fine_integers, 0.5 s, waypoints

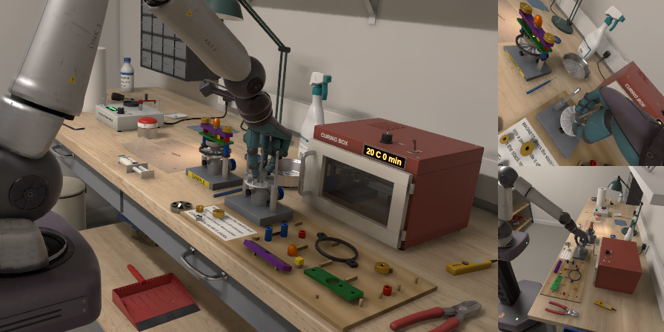R 569 117 108, 0 0 -100, 93 37 0, 22, tips 15 29 124, 24 66 125, 5 66 126, -10 42 56, -22 42 52. Base. Camera -97 -702 456, 58 75 -31, 80 -59 7
56924,11694,10797,-17662,-25941,-19,2224,1514,2902,12392,2362,6609,12545,533,6642,12583,-992,4207,5616,-2230,4217,5159,0,0,0

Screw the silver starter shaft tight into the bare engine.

56958,11732,10752,-17185,-26246,23,3352,1526,2282,12399,2361,7126,12548,635,7136,12585,-982,3880,6288,-2109,3981,5707,-7,0,2
